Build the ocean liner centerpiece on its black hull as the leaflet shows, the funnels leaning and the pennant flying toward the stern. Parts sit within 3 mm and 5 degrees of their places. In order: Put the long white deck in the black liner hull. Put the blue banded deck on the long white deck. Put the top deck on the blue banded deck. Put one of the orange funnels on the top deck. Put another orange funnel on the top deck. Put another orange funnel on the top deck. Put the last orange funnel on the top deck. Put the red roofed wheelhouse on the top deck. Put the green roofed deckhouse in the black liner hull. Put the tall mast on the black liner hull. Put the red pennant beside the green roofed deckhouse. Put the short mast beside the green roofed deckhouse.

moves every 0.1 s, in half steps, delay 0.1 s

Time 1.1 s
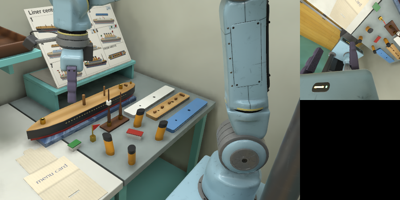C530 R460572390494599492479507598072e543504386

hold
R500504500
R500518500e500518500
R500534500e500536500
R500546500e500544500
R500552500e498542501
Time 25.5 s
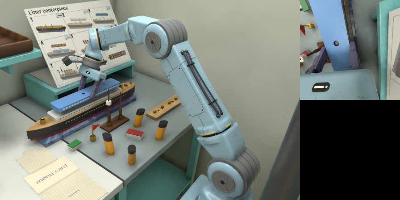C530 R445618468471589464422500563056e515551430

R500510500
R500510500
R500510500
R500506500
R500506500
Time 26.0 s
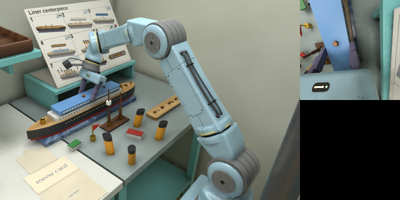C530 R445621468471589464422500563056e515552430

R502506499
hold
R501502502
hold
hold
R498502501501500502510
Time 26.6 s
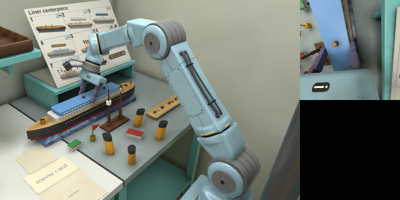C530 R445622468471589464422500563056e514552430

R498502501501500502508
hold
hold
hold
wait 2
R500492506
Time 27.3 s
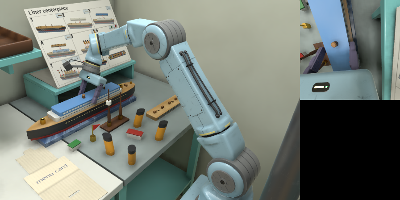C530 R445622468470588464423499563064e514552430

R503484510500498500500
R511474513500494500500
R520464515500488500505
R533466512498474501500
R542472507498460501500
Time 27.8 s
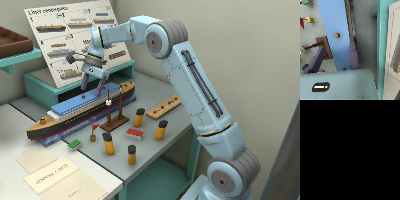C530 R449615471474588461416499554068e517552433

R551482507498452501500
R556488503497448499500
R558492504497446499500
R559496502497444499500
R560498503497444499500
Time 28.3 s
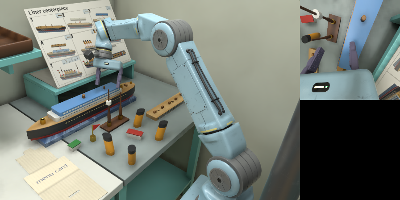C530 R465611472496588452400500509069e521553438

R558498504497446499500
R561500505497446499500
R561502505497446499500
R559502506497446499500
R559504506497446499500
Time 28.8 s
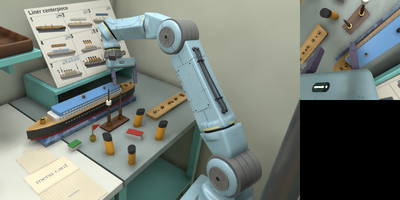C530 R481611474521586454409500459069e526552440

R559504506497446499500
R559506508499446496500
R559506508499444496500
R557506507499446498500e525480487
R556508509499446498500
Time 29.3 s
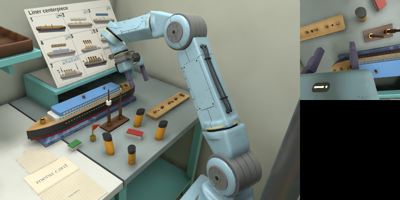C530 R497613476543585469441501419069e532547437

R556510509499446498500
R554512510499446498500
R556512511499448498500
R554514510499446498500
R551516508501446497500
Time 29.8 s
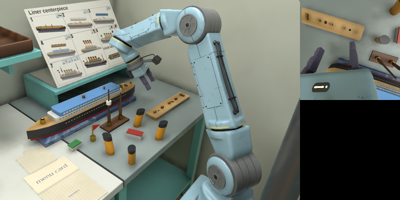C530 R512616479554584494489500401069e539540431

R549518509501448497500
R550518511501448497500
R550520511501446497500
R547522510500446500500
R545526510500446500500
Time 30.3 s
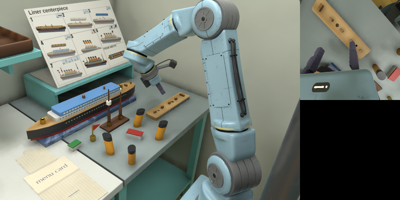C530 R526622481552583522539500408069e548534422

R543526509502448499500
R536530507502450499500
R532530506502452499500
R521526506502464499500e519494494
R511516503500480500500
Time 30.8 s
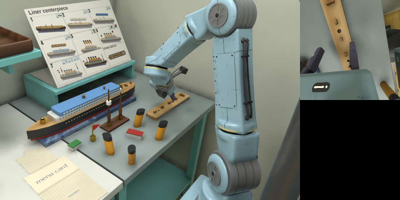C530 R535629484538582543575500434069e554531417

R504508501500492500500
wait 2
R500500500500500500500
hold
R501502502
R501508504
R504516507
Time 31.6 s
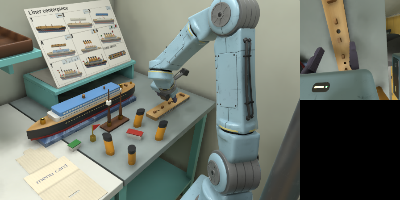C530 R536631484537582545577500437069e554531418

R509522508
R512526511
R511530515501500502500
R511528515
R509524514
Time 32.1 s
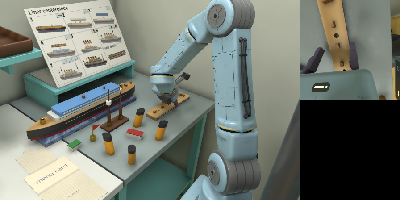C530 R538637487536582545577501437069e554534424

R506516513
R501510508500500500460
R499506504500500500460
R499502503500500500460
R501500502500500500460
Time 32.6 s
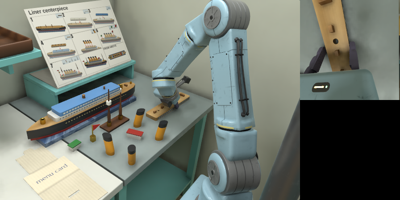C530 R539641489536582545577500436056e553535427

R501500502500500500490
R500500500500500500490
R500500500500500500490
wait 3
R500492500
R500480500500504500500
R497460499500516500500
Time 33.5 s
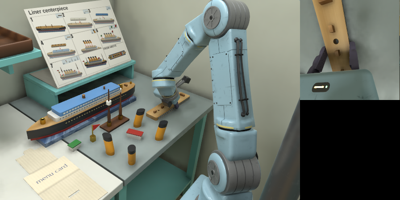C530 R539640490537582544577500436055e553535426

R495446497500528500500
R488436496500540500500
R482432491500550500500
R473434490499556498500
R467436488499556498500
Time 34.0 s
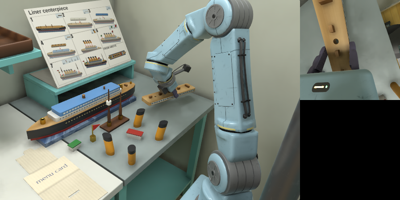C530 R536624488549582529550501413055e551533422

R460442488499556498500
R455444485500556500500
R449448485500556500500
R446452484499556498500e469520529
R443458485499554498500e468524531
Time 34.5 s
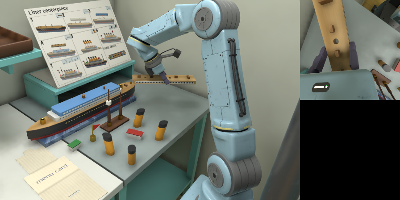C530 R524608484557582500499501400055e544537427

R441462486499554498500
R436466483500556500500
R431470483498556501500
R431472483498556501500
R429478483499556498500
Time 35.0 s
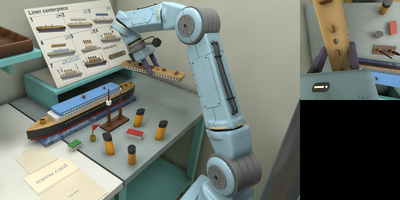C530 R507598479549582471449500414055e533544434

R427482482499556498500
R425486483500554500500
R425490484500554500500
R425494484498556501500
R424500485498556501500
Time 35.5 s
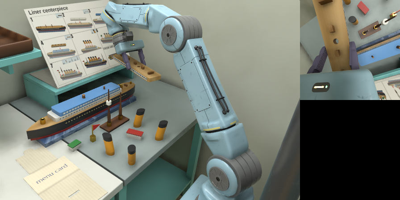C530 R486594475529582450413501451055e524552438

R423502483500556500500
R422508486500556500500
R422514488500556500500
R425520489502556499500
R427526488503556501500
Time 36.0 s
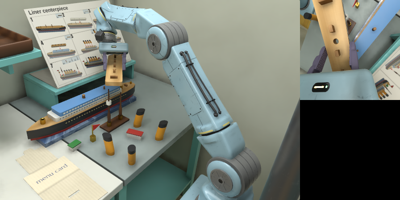C530 R465596471500582442400501502055e514555435

R432534491501556502500
R439540493500556500500e476494466
R448548496502556499500e479492463
R461550498503552501500
R477542499501538502500
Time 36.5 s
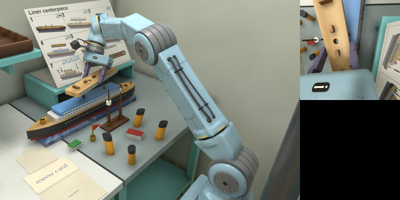C530 R448607468471582451414501551055e507554425

R490528501500524500500
R497514503502512499500
R501504502502504499500
hold
hold
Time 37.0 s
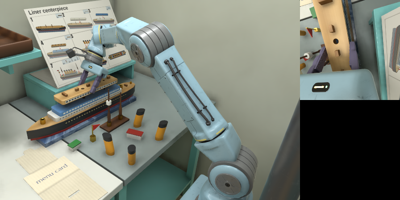C530 R445612468464582456423500564055e506554422

hold
R500504500
R501510502
R501512502
R500508500
R500508500
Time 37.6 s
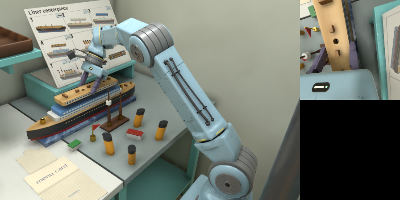C530 R445614468464582456423500564055e506554422

R502508499
R502508499
R500508500
R500510500
R500508500
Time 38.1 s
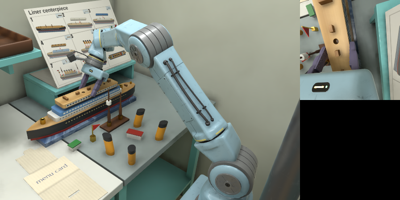C530 R445617468464582456423500564055e505555423

R500506500
R500506500
hold
hold
R499502503500500500510
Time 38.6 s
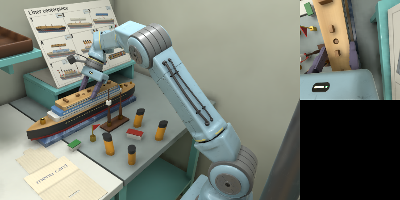C530 R445618468464582456423500564055e505555423

R499502503500500500508
hold
hold
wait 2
R501494504
R503486510
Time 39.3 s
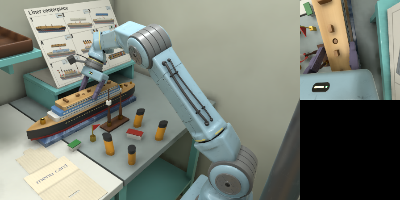C530 R445618469464582456423500564064e505556423

R509472516
R519462519500502500473
R536456513500504500500
R550460505500508500500
R569468492500512500500
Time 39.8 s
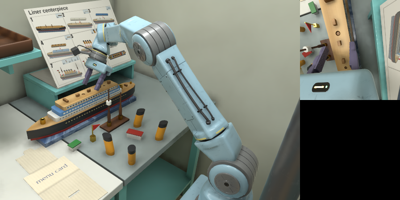C530 R451609472463582457424500565043e511551423

R587480484500512500500
R596490477500514500500
R598500478499514498500
R598508476501514497500
R598516478501514497500
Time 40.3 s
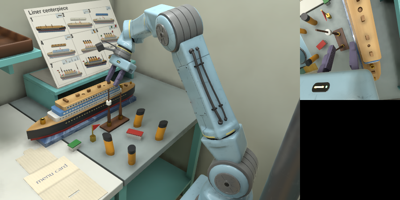C530 R476606468457582462433500575037e527537413

R598524478499514498500
R593532482499516498500
R579544485500514500500e527486487
R567552486500512500500
R542546493499510498500
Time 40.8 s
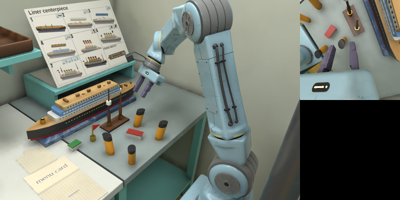C530 R500615462453582469444499583037e537532409

R522532497501506497500
hold
R502504499
hold
hold
R497504499
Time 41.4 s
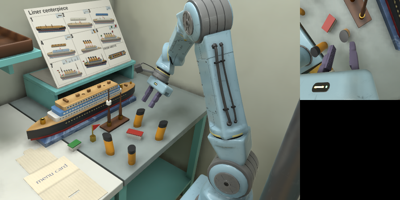C530 R504621462452583471448499585037e537532409

R495508497
R490514495
R487522492498498501500
R484528489
R482532489
